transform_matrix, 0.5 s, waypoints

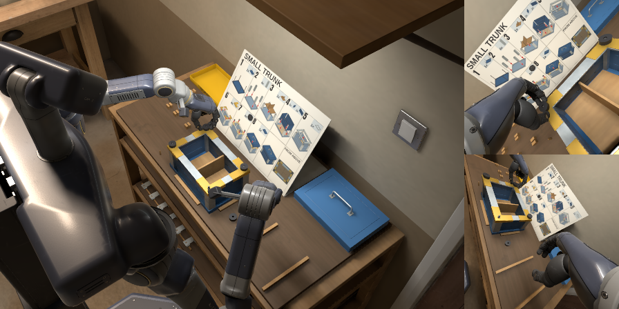R 412 -147 218, 0 0 -100, 77 63 0, 34, tips 15 22 124, 23 71 126, 7 72 125, -10 40 66, -21 39 59. L 517 259 137, -1 1 -100, -96 27 1, 19, tips 15 -31 124, 24 -65 126, 6 -64 125, -10 -40 66, -21 -39 60. Base. Camera -33 -646 1222, 38 53 -76, 81 -59 0
right matrix: -0.635 0.773 0.003 0.412 0.773 0.635 0.002 -0.147 0.000 0.003 -1.000 0.218; gripper: 0.034; thumb: 0.015 0.022 0.124; index: 0.023 0.071 0.126; middle: 0.007 0.072 0.125; ring: -0.010 0.040 0.066; little: -0.021 0.039 0.059
left matrix: -0.274 -0.962 -0.006 0.517 -0.962 0.274 0.008 0.259 -0.006 0.008 -1.000 0.137; gripper: 0.019; thumb: 0.015 -0.031 0.124; index: 0.024 -0.065 0.126; middle: 0.006 -0.064 0.125; ring: -0.010 -0.040 0.066; little: -0.021 -0.039 0.060
base: 0.000 0.000 0.000

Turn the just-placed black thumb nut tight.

right matrix: -0.635 0.773 0.002 0.412 0.773 0.635 0.002 -0.147 0.000 0.003 -1.000 0.218; thumb: 0.015 0.022 0.125; ring: -0.010 0.040 0.065; little: -0.022 0.039 0.059
left matrix: -0.907 -0.421 -0.001 0.518 -0.421 0.907 -0.001 0.260 0.001 0.000 -1.000 0.138; gripper: 0.000; thumb: 0.017 -0.056 0.114; index: 0.022 -0.047 0.120; middle: 0.006 -0.052 0.120; ring: -0.010 -0.040 0.061; little: -0.020 -0.039 0.054
